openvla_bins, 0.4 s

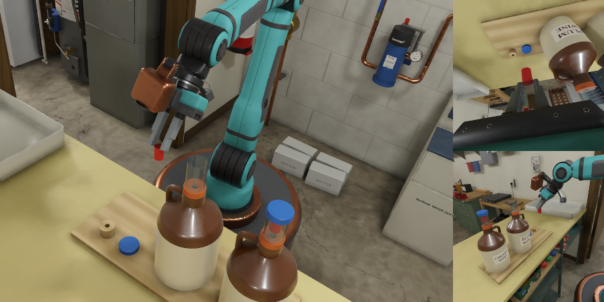R -138 -17 884, -41 91 4, 86 40 -31, 20. Camera 1591, 14 -78 -61

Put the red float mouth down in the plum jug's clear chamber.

161 117 66 130 117 119 42
